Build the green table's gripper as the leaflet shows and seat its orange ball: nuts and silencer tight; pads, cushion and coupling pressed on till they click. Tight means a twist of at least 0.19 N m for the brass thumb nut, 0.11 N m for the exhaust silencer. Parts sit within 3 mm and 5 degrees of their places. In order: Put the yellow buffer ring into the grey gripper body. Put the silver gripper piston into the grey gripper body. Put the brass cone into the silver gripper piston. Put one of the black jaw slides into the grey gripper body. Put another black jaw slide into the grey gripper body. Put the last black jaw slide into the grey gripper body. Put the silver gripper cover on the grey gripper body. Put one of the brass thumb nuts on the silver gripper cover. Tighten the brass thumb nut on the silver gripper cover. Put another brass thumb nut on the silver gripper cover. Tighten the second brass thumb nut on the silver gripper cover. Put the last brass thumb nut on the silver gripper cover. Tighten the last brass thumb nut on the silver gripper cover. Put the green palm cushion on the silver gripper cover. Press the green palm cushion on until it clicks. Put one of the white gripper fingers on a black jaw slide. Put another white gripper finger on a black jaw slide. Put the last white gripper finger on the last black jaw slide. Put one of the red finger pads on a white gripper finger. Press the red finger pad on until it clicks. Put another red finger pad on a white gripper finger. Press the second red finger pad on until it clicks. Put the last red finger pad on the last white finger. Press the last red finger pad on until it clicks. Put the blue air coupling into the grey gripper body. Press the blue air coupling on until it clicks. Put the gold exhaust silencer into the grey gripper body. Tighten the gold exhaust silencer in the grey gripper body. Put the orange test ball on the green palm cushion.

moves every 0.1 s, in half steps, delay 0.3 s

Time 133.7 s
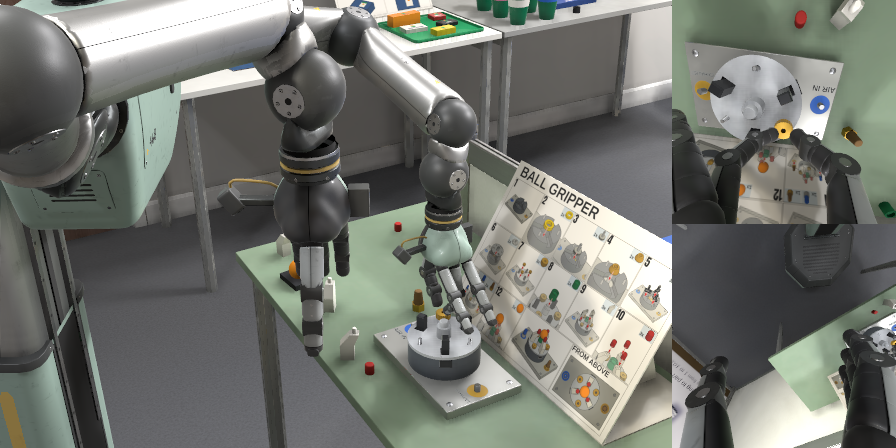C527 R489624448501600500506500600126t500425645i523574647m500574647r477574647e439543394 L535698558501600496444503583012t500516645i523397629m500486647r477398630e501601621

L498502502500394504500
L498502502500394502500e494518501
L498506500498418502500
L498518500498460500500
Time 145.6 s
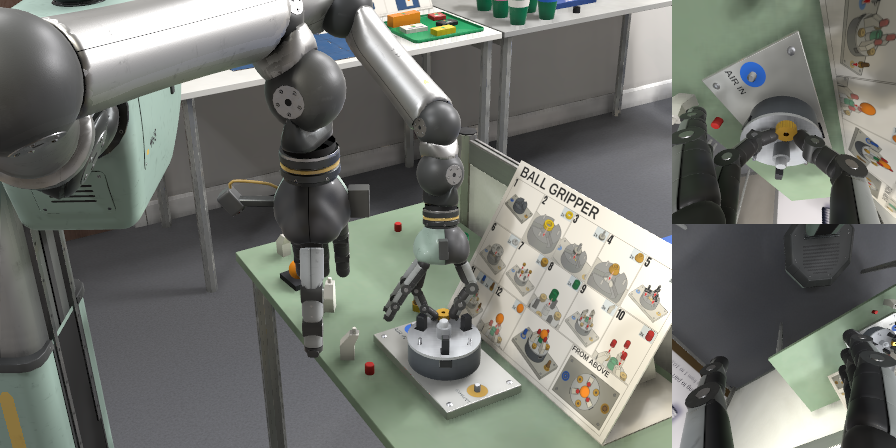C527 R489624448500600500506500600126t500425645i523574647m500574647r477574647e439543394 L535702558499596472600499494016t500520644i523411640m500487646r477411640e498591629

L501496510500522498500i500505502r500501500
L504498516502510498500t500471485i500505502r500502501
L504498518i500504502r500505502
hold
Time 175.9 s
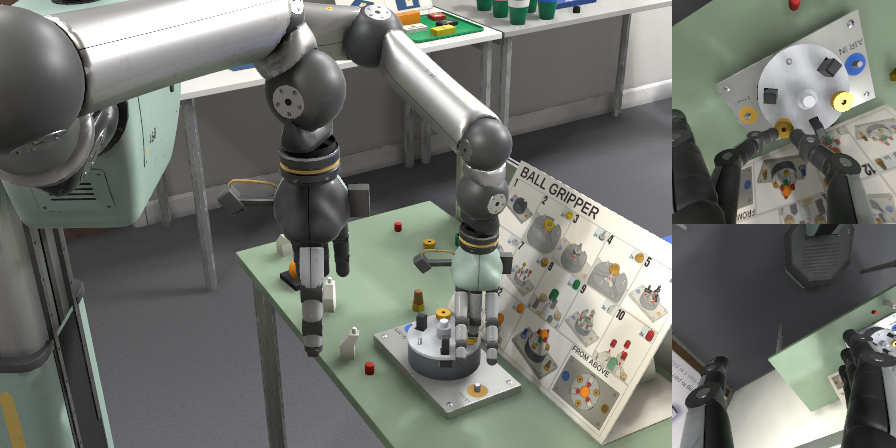C527 R489624448500600500506500600126t500425645i523574647m500574647r477574647e439543394 L544698540497600502498498600011t500515645i523397629m500486647r477397629e509594593

L498498502504392496500e502500496
L498500502504390498500
L498500502504390498500e498518498
L498502502504390498500
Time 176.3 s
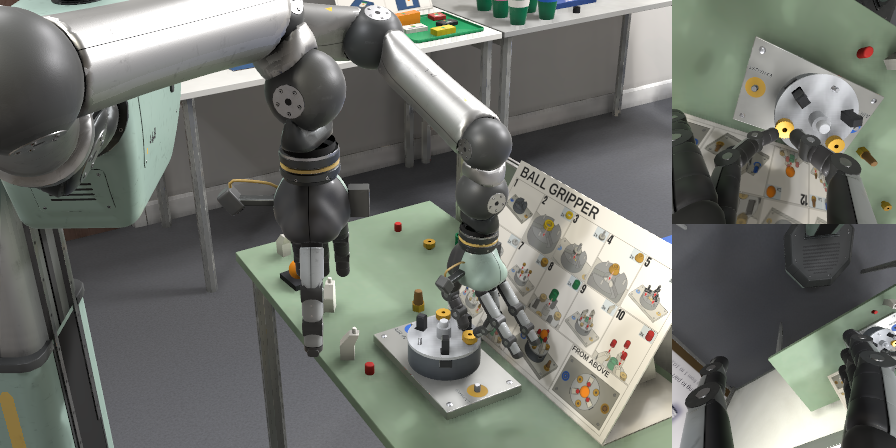C527 R489624448501600500506500600126t500425645i523574647m500574647r477574647e439543394 L544697540497600502424496565011t500515645i523397629m500486647r477397629e509594594

L498502502504398498500
L496512502502434498500
L496522502500482498500
L496520502498540500500
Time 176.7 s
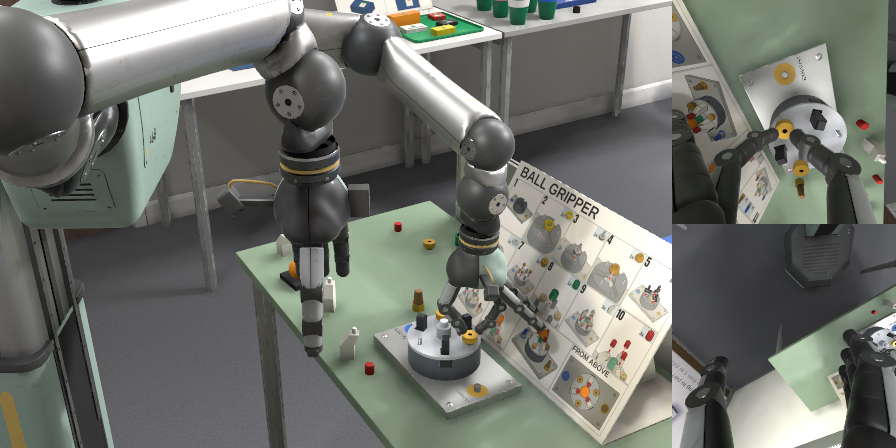C527 R489624448500600500506500600126t500425645i523574647m500574647r477574647e439543394 L544698540496600502401497487011t500515645i523397629m500486647r477397629e508598594

L494518503498588504500m500498502e502486486
L494518503498608504500e506480481
L494518505496612504500e505482487
L494518505496614504500m500497503e503482488
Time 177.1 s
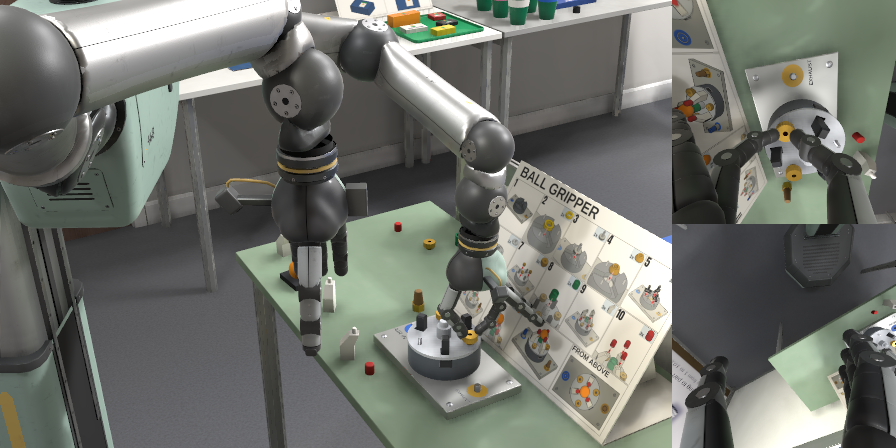C527 R488624448501600500506500600126t500425645i523574647m500574647r477574647e439543394 L545699540498600502401498490011t500516645i523397629m500487645r477397629e508600594

L495518507496616504500
L495518507496614504500t500499501m500495504
L497518506496614504500
L497518508496614502500t500498501m500494504
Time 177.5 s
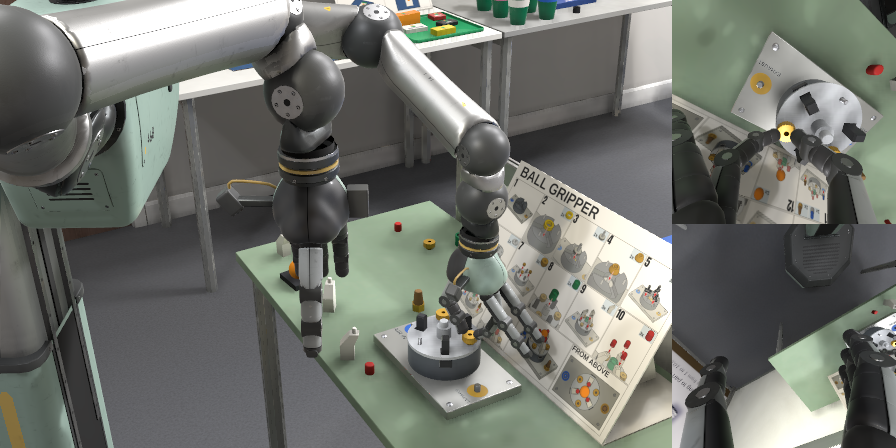C527 R488624448501600500506500600126t500425645i523574647m500574647r477574647e440543394 L545699539497600502426497567010t500517645i523397629m500488645r477397629e509594592

L499518508496612502500m500493504
L501518508496614502500m500493504
L501520506496614502500m500493504
L500520504496616502500e500494484
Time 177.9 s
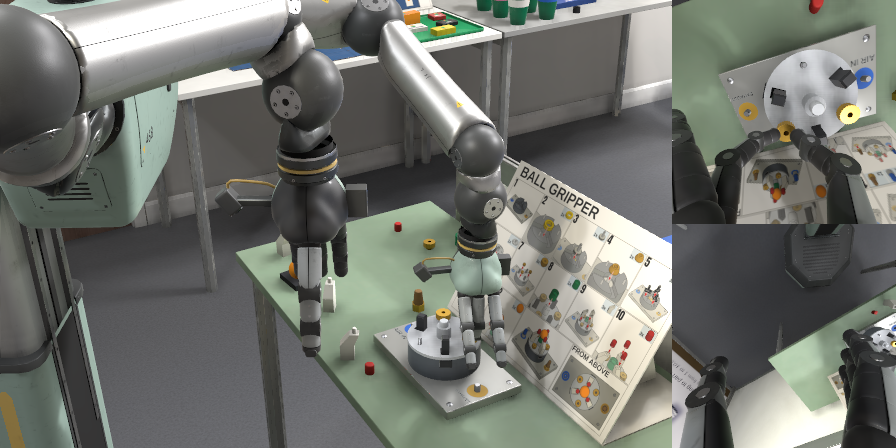C527 R488624448501600500506500600126t500425645i523574647m500574647r477574647e440543394 L544699540497600502503498600010t500516645i523397629m500488645r477397629e510588590

L500520504496614504500e500506486
L500520502496614504500m500494504e499516492
L498520502496614502500t500502501e500516496
L498520502494614503500t500503501e500512496
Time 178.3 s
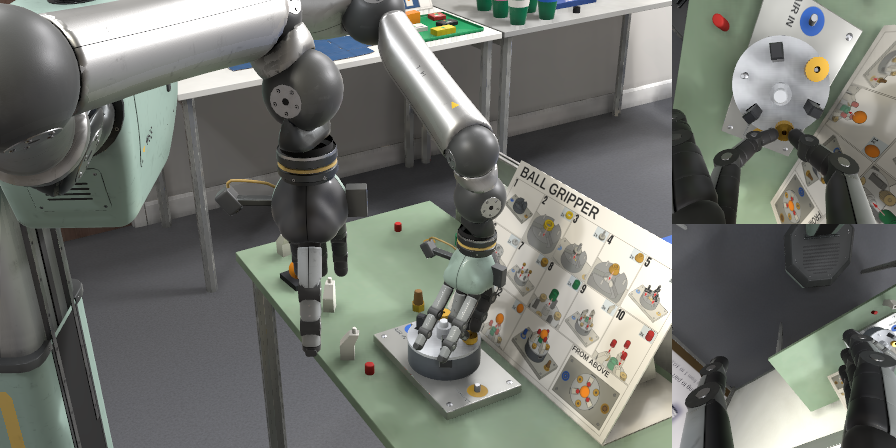C527 R488624448501600500506500600126t500425645i523574647m500574647r477574647e440543394 L544699540497600502577501564010t500514645i523397629m500486646r477397629e510583587

L498520502496614502500e501510490
L496520502496616500500t500504501e501510494
L496520502496616502500t500504501m500496504e498518498
L496520502494614503500e502512496
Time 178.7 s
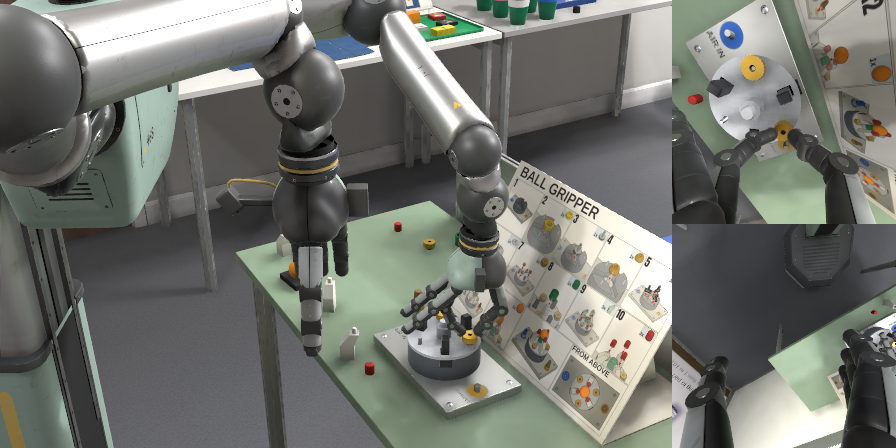C527 R488624448501600500506500600126t500425645i523574647m500574647r477574647e440543394 L545699540496600502599504485011t500513645i523397629m500485647r477397629e510583587

L496520502494614503500t500503500e500510496
L496520502494614503500m500497503e498516500
L498520502494614503500e500512496
L498520502494614503500t500501500e500512496
